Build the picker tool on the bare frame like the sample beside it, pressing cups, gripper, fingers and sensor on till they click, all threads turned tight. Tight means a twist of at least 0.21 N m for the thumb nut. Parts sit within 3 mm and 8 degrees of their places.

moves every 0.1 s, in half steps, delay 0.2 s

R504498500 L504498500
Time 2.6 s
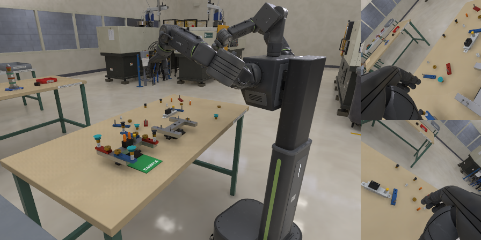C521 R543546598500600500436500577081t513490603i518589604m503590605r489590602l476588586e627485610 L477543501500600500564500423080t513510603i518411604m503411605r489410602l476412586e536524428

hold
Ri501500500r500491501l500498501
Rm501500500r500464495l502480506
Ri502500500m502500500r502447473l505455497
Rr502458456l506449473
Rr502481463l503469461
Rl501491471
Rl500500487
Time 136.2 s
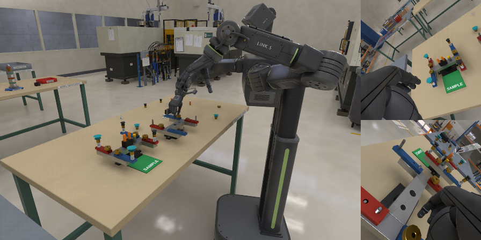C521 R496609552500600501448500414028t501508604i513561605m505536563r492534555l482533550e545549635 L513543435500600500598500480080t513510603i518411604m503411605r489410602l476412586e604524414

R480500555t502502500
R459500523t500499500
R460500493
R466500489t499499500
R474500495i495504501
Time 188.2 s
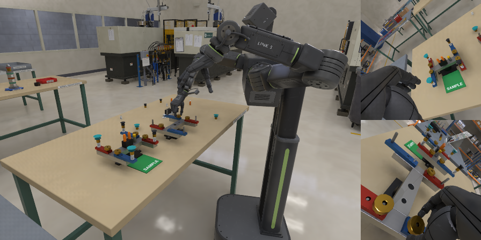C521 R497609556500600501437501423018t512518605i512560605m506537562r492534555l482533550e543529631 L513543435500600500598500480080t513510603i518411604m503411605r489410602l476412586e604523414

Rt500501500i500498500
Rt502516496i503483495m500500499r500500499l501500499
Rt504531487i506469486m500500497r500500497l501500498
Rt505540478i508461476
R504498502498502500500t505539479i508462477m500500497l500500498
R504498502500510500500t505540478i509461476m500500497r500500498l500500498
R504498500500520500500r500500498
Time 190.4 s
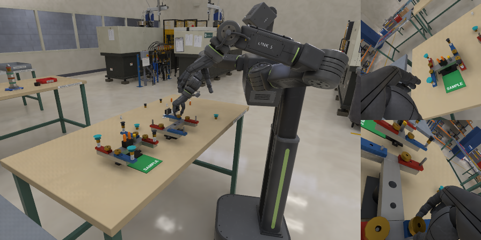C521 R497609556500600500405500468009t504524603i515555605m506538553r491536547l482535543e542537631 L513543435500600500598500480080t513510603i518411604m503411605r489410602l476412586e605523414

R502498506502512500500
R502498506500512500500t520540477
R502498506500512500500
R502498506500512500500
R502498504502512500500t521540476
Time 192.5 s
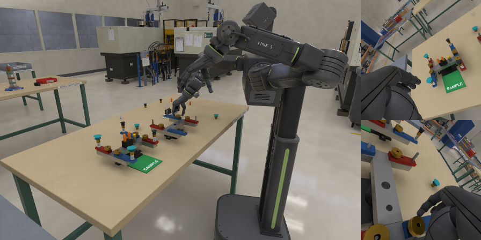C521 R497609556500600500402500481023t509515604i515564605m506537556r491535549l482534544e541538629 L513543435500600500598500480080t513510603i518411604m503411605r489410602l476412586e605523414

Rt502501500r500499504
Rt501501500m500499503r500500502l500500502
Rr500500502l501500501
Rl501500501
hold
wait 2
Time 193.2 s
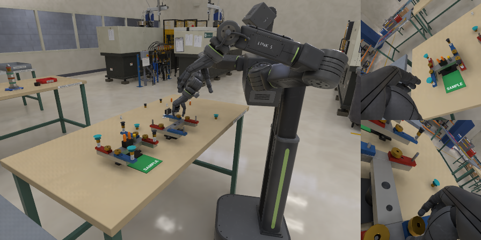C521 R497609556500600500402500481022t512515604i513564605m505536562r491534555l482532549e541538629 L513543435500600500598500480080t513510603i518411604m503411605r489410602l476412586e605523414

R502466504500498500500t500497500i499502500
R500440510500490500500t500492500i499508500
R493444530500466500500t501492500i500508500e529454537
R488474552500440500500
R486508570500422500500
R492530578500414500500t500499500
R513544584498414500500
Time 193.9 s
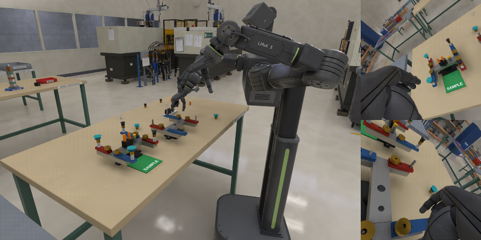C521 R496602559500600500406500466034t513508604i513572605m505536562r491534556l482532550e545532634 L513543435500600500598500480080t513510603i518411604m503411605r489410602l476412586e605523414

R533546585498414502500
R559546588498416502500e566558570
R577546590498416502500
R581540580498424502500
R570532564498438500500
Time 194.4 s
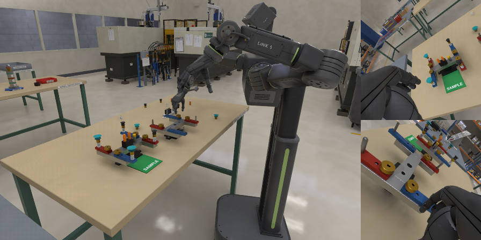C521 R499610577501600501443501418035t513507604i513572605m505536562r491534556l482532550e555534647 L513543435500600500598500480080t513510603i518411604m503411605r489410602l476412586e605523414

R545520539500460500500
R525510517
hold
hold
hold
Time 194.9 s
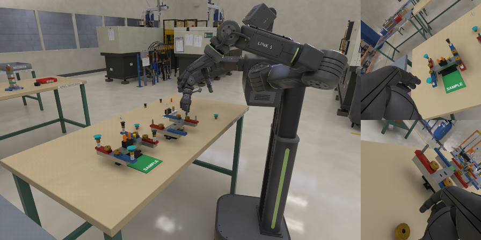C521 R511616588499600500478499402035t513507604i513572605m505536562r491534556l482532550e567545655 L513543435500600500598500480080t513510603i518411604m503411605r489410602l476412586e604524414

hold
hold
R500516502t500503500i500498500
R498532504t500505500i500495500
R498546504t500505500
R500546504t500505500i500495500
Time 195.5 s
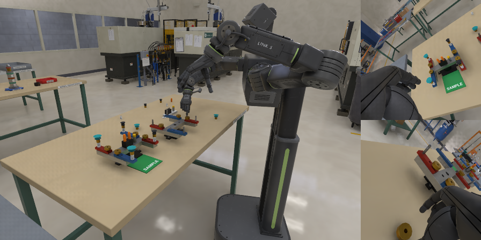C521 R511617589500600500479500402034t513507604i513572605m505536562r491534556l482532550e566546655 L513543435500600500598500480080t513510603i518411604m503411605r489410602l476412586e604524414

R502540502t500504500i500495500e492516492
R502528500t500504500i500495500
R502516500t500504500i500495500
Rt500504500i500495500
Rt500504500i500495500
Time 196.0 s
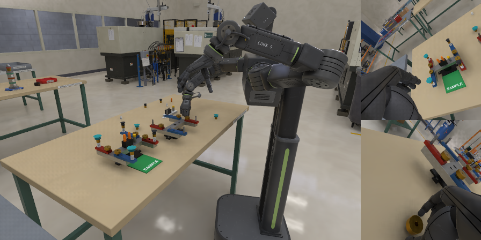C521 R511626589500600500480500402022t513515604i513563605m505536562r491534556l482532550e565550654 L513543435500600500598500480080t513510603i518411604m503411605r489410602l476412586e605523414

Rt500504500i500495500
Rt500504500i500495500
Rt500504500i500495500
Rt500506499i501494499m500500499
Rt501512497i502488496m500500497r500500498l500501498
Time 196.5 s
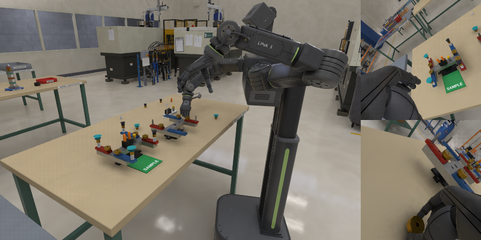C521 R511627589500600500480500402015t513519605i513557606m505536562r491534556l482532550e565550654 L513543435500600500598500480080t513510603i518411604m503411605r489410602l476412586e605523414

Rt501518495i502483494l501500498
Rm500500497r500500497l501500498
Rt501519494i502482494m500500497l501500498
Rr500500498l500500498
R502498500m500500497r500500498l500500498
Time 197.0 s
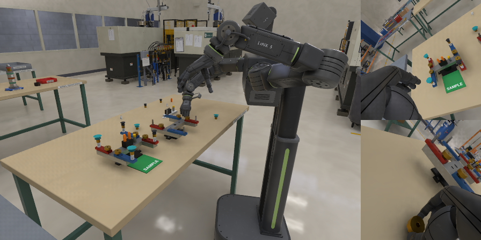C521 R511627589500600500480500402013t513521604i512555605m506537559r492534553l483533548e565550654 L513543435500600500598500480080t513510603i518411604m503411605r489410602l476412586e605523414

Rt501512497i502487496r500500498l500500498
Rt501508499i501492498m500500497r500500498
R502498500r500500498l500501499
Rt501509498m500501498r500501498l500501499
hold
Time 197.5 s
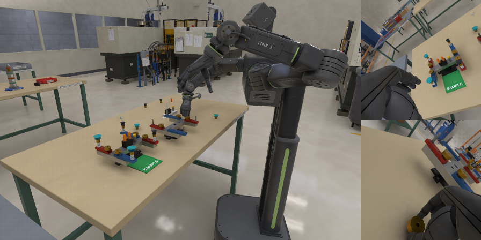C521 R511627589500600500480500402013t512520605i512556605m506537555r492534550l482533545e565550654 L513543435500600500598500480080t513510603i518411604m503411605r489410602l476412586e605523414

hold
R502468500
R502434500
R502398500e514450514
R502382496e514446512
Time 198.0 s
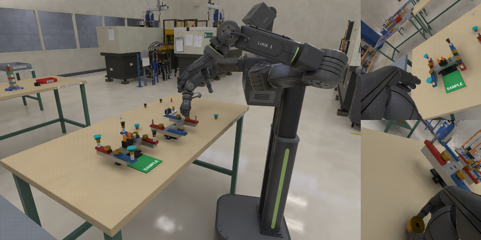C521 R511624589500600500479500402014t512520604i512556605m506538553r492535549l482534544e565550654 L513543435500600500598500480080t513510603i518411604m503411605r489410602l476412586e605523414

R495382474t502511498i502490498r500501499l500501499e494444496
R486398446t502513497i502488497e473450481
R475430413t501514496i502486496e443460458
R469462391t501516496i502484495r500501499e424474440
R464486377t502517495i503482494e414484425
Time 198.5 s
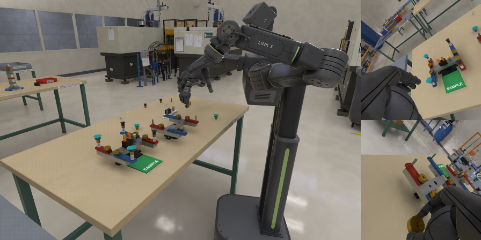C521 R509602584499600500479500402013t513521604i513556606m506538553r492535548l482535543e566539655 L513543435500600500598500480080t513510603i518411604m503411605r489410602l476412586e605523414

R462500373t502518495e411494413
R462506371e415498405
R462506371e421502398
R464508371e429504394
R464508371e437506390
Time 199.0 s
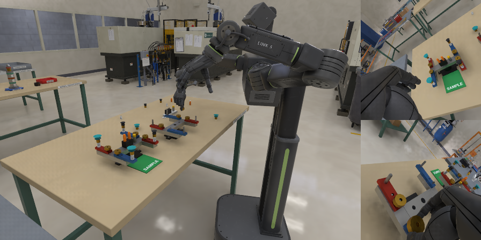C521 R501600558501600501480501402013t513521604i513556606m506538553r492536547l482535543e548535639 L513543435500600500598500480080t513510603i518411604m503411605r489410602l476412586e605523414

R464508371e442514384
R462508371e450514378
R462508373
R464508375
R469506393
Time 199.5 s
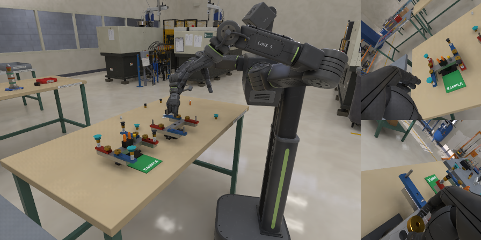C521 R492602531501600501480501402013t513521604i513556606m506538553r492536547l482535543e535536616 L513543435500600500598500480080t513510603i518411604m503411605r489410602l476412586e605523414

R477504417
R486502450
hold
hold
hold
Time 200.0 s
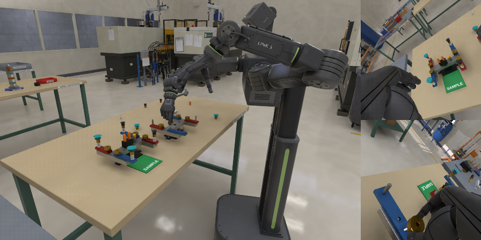C521 R487603512500600500480501402013t513521604i513556606m506538553r492536547l482535543e530541595 L513543435500600500598500480080t513510603i518411604m503411605r489410602l476412586e605523414

hold
hold
R502502502
R502506502
R502510504
R504512504e500520500
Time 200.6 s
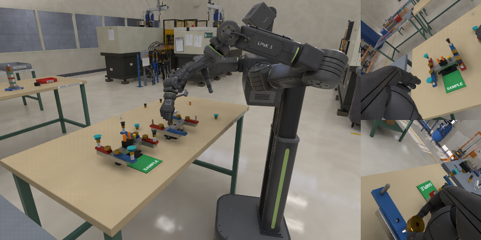C521 R487603512500600500480500402013t513521604i513556606m506538553r492536547l482535543e530542594 L513543435500600500598500480080t513510603i518411604m503411605r489410602l476412586e605523414

R504512504
R504512504
R502514502
R502514502
R502514502
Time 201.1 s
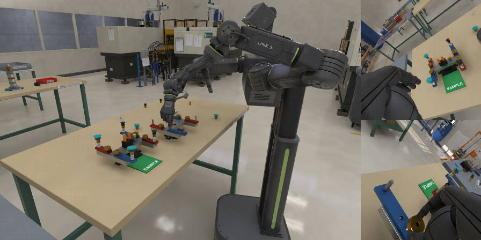C521 R487606512500600500480500402013t513521604i513556606m506538553r492536547l482535543e530545595 L513543435500600500598500480080t513510603i518411604m503411605r489410602l476412586e605523414

R502510502e500520496
Re500514496
Rt502515496i502485495m500500499
R502500502t502510498i501490497
Rt501508499i500492498
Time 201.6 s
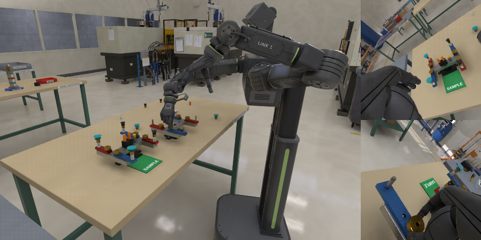C521 R487608512500600500480500402013t513521604i513555605m506538553r492536547l482535543e531548595 L513543435500600500598500480080t513510603i518411604m503411605r489410602l476412586e605523414

Rt501508498m500500501
Rt501507498i501493498m500500501
Rt501503499i501497499
Rt500499500i501500500m500500499e500510498
Ri500501500m500500499
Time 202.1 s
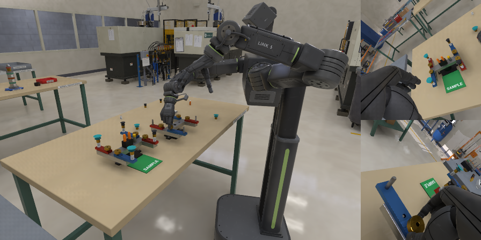C521 R487608512500600500480500402014t513520604i513556605m506538553r492536547l482535543e531548595 L513543435500600500598500480080t513510603i518411604m503411605r489410602l476412586e605523414

R504500504t500498500i500502500e500518500
Rt500498500i500502500e502520502
R508498504t500497500i500503500
R530498513t500498500i500502500e505516528
R553500522t500499500m500500502r500499501l500500501e505506546
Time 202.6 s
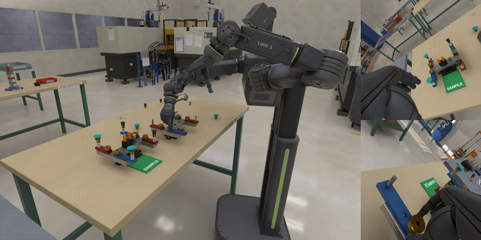C521 R487609512500600500480500402018t513518604i513559605m506538552r492536547l482535543e531550595 L513543435500600500598500480080t513510603i518411604m503411605r489410602l476412586e605523414

R531500527m500499503e505506538
R487498526r500500501e502508510
R445498522t500501500m500500502r500500502l500500501e499514480
R424498516e497516460
R428500488i497492499m500500501l500500501e496514434
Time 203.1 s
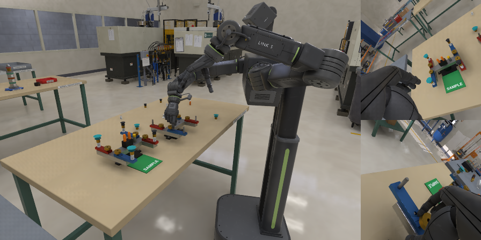C521 R491609516500600500480500402021t513516604i515564606m506537555r492535548l482535544e532552601 L514543435500600500598500480080t513510603i518411604m503411605r489410602l476412586e605523414

R453500453i499487499e497508414
R502498442i500496499m500500502r500500502l500500501e498504438
R546498451i499500500m500500504l501498503e499506480
R573496470t499500500m500500505r499500503e503510522
R580498485i500502500l500500502e503520532
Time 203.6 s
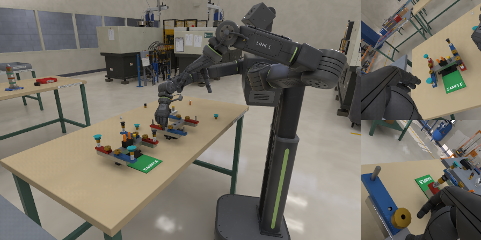C521 R481609510501600500480500402018t513517604i513559605m506537557r492535551l481535545e531554590 L513543435500600500598500480080t513510603i518411604m503411605r489410602l476412586e604523414

R571498518t509505500i500501500r500500502l500500501
R550496548t511512500l500500501
R504498560t504506500
R464498549t500501500r500499501l500500501
R433500532m500500501
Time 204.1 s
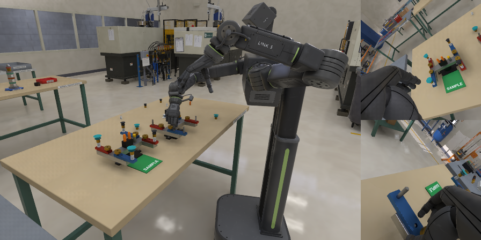C521 R494609512499600500479500402018t514518604i513561605m506537561r492535554l482533548e532556598 L514543435500600500598500480080t513510603i518411604m503411605r489410602l476412586e605523415

R425500518
R430500490i499492499r500499501l501500501
R457500453i499488499
R502498440i500497500
R544498451e497490482
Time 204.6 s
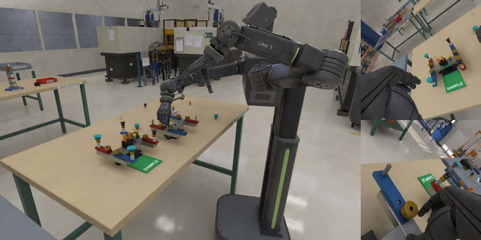C521 R482609516500600500480500402019t513518604i513563605m506537562r492534555l482533549e532558596 L513543435500600500598500480080t513510603i518411604m503411605r489410602l476412586e604523414

R571498470i500501500
R582498487i500501500
R573498518t509504501
R554496548t513511501
R506498560
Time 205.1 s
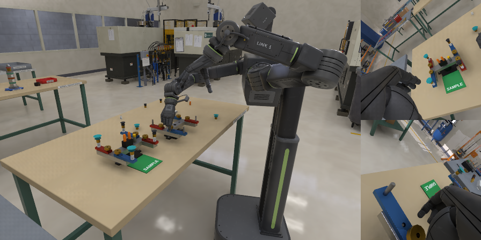C521 R489609508500600500480500402027t506509604i513561605m506537562r492534555l482533550e532557593 L513543435500600500598500480080t513510603i518411604m503411605r489410602l476412586e605523415

R464500549t501501500
R433500532t498499500
R423500518t498499500
R430500490i499492500e494498434
R457500453i499488499e495494414
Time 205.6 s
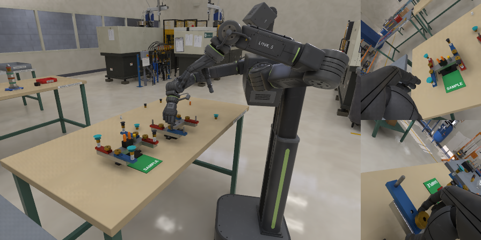C521 R488608516500600500480500402023t513518605i514571606m506537562r492534555l482533550e533558600 L514543435500600500598500480080t513510603i518411604m503411605r489410602l476412586e605523414

R502498440i500497500
R544496451
R571496470i500501500
R580498487
R573498518t510504500
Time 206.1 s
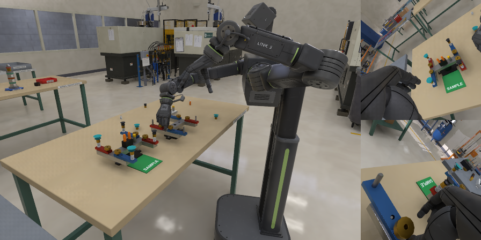C521 R483609508500600500479500402020t508516604i513560606m506537562r492534555l482533550e532557589 L513543435500600500598500480080t513510603i518411604m503411605r489410602l476412586e605523415

R554496550t513511500i500501500e504490570
R506498560
R464498549t500502500
R433500532t498500500
R425500518t498499500
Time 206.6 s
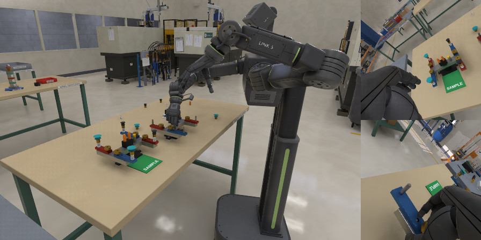C521 R493609514499600500480500402018t515518604i513561605m506537562r492534555l482533550e532556601 L514543435500600500598500480080t513510603i518411604m503411605r489410602l476412586e605523414

R430500490i497492499
R457500453i499488499
R502498440i500497500
R544496451e497490482
R573498470i500501500e499488522
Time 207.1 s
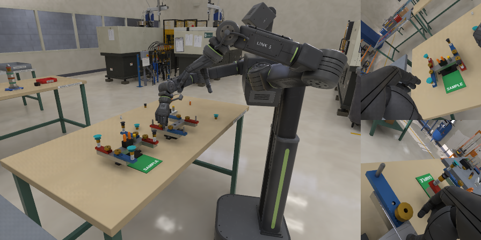C521 R480609513501600500480500402018t513518604i513560605m506537562r492534555l482533550e532558593 L513543435500600500598500480080t513510603i518411604m503411605r489410602l476412586e604523414

R580498487e497486534
R573498518t509504501
R554496548t513511501
R506498560
R464498549t501502500
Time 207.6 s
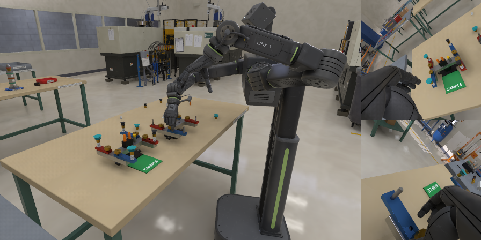C521 R491609508500600500480500402024t509512604i513561605m506537562r492534555l482533550e532555595 L513543436500600500598500480080t513510603i518411604m503411605r489410602l476412586e605523415

R433500534t498500500
R425500522t498499500
R437500520i499492500
R464500515i499488499
Ri500496500
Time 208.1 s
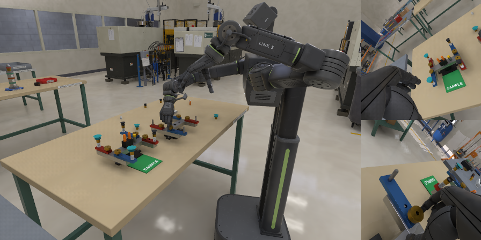C521 R486609516500600500480500402023t513518605i513571606m506537562r492534555l482533550e532557599 L514543434500600500598500481080t513510603i518411604m503411605r489410602l476412586e605523414

Ri499500500
hold
Ri500501500
hold
hold
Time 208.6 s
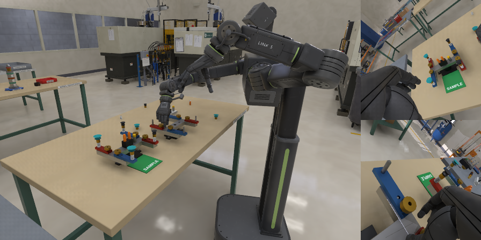C521 R481609518500600500480500402018t513518605i512560606m506537562r492534555l482533550e532557597 L513543435500600500598500480080t513510603i518411604m503411605r489410602l476412586e605523415

hold
R502498502
hold
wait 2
R495498468
R494498438e498494428
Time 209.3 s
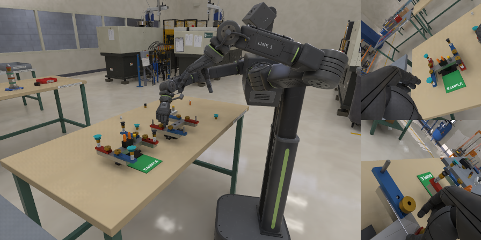C521 R481609518500600500479500402019t513518605i513561606m506537562r492534555l482533550e532557597 L513543435500600500598500480080t513510603i518411604m503411605r489410602l476412586e605523414

R518498433e496490444
R549498452
R573498474
R580498491e501502538
R573498524t510503501e506514558
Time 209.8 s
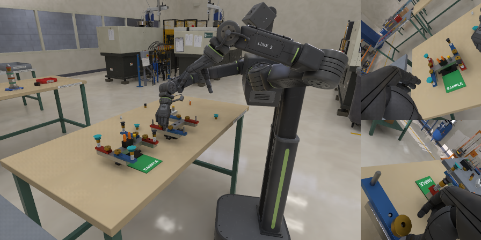C521 R482609509500600500480500402019t511517605i513561606m506537562r492534555l482533550e532556589 L513543434500600500598500480080t513510603i518411604m503411605r489410602l476412586e605523414

R552496552t515510501
R502498560t506507500
R459500547t501502500
R429502532t498500500
R422500516
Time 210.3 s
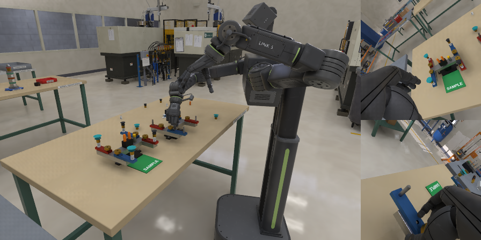C521 R494608512499600500480500402019t514517605i513561606m506537562r492534555l482533550e533557601 L514543435500600500598500480080t513510603i518411604m503411605r489410602l476412586e605523414

R432500486i498491499
R462500451i499489499
R508498442i500498500
R549496452e498492486
R573496472e499490524
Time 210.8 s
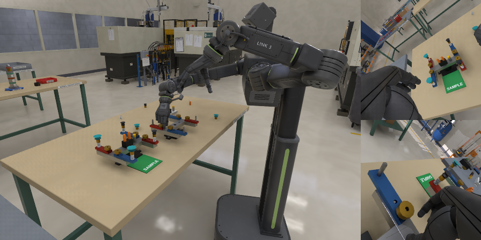C521 R481609515501600500480500402018t513518605i513562605m506537562r492534555l482533550e532559592 L513543435500600500598500480080t513510603i518411604m503411605r489410602l476412586e604523414

R580498489e499490538
R571498522t510504500e502496556
R550496552t513511500e506498572
R502498560e506500552
R459500547t500501500
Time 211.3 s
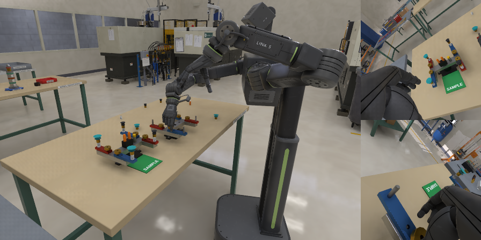C521 R491609509499600500480500402023t510513605i513561606m506537562r492534555l482533550e532557595 L513543436500600500598500480080t513510603i518411604m503411605r489410602l476412586e605523415

R431500532
R422500516t498499500
R432500486i497491499
R460500451i499489499
R508498442i500497499
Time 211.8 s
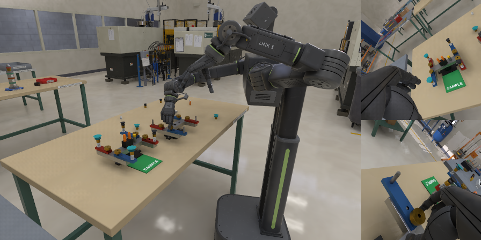C521 R487608516500600500480500402023t514518604i514571606m506537562r492534555l482533550e532558598 L514543434500600500598500481080t513510603i518411604m503411605r489410602l476412586e605523414

R549496452i500501500e498492488
R573496472
R580498489i500501500
R571498522t510504501
R550496550t513511501
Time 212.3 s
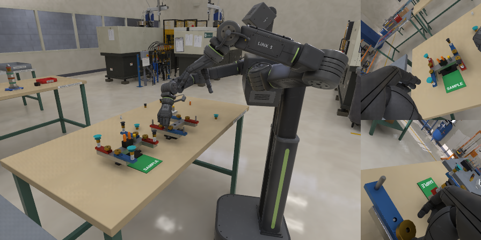C521 R485609508499600500479500402022t504514604i512561605m506537562r492534555l482533550e532557591 L513543435500600500598500480080t513510603i518411604m503411605r489410602l476412586e605523415

R502498560t505506500
R459500547t500501500
R431500532
R422500516
R432500486i498491500e494496430
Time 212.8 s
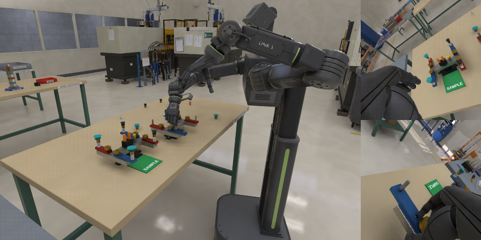C521 R492609515500600500480500402018t514518605i513562605m506537562r492534555l482533550e533558602 L514543435500600500598500480080t513510603i518411604m503411605r489410602l476412586e605523414

R460500451i499489500e495494414
R508498442i500497500e496492442
R549498452i500500499e498494486
R573496472i500501500
R580496489
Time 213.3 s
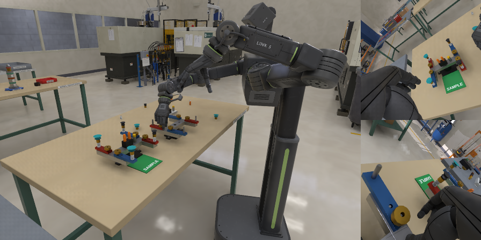C521 R480609511501600500480500402018t513518605i512560606m506537562r492534555l482533550e532558589 L513543435500600500598500480080t513510603i518411604m503411605r489410602l476412586e605523414

R571496522
R550498550t512511500
R500498560t504506500
R459500547t500501500
R431500532
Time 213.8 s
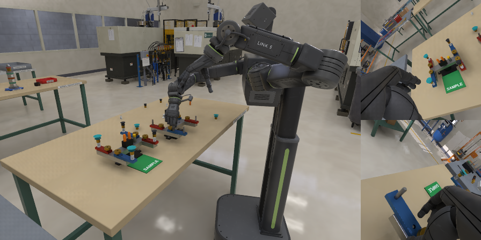C521 R492609510499600500480500402021t512515605i512561606m506537562r492534555l482533550e532556599 L513543435500600500598500480080t513510603i518411604m503411605r489410602l476412586e605523415

R422500516
R430500486i498491499e494500428
R460500451i500489499e495494412
R508498442i500497500e496492442
R549496452i500500499e498492486
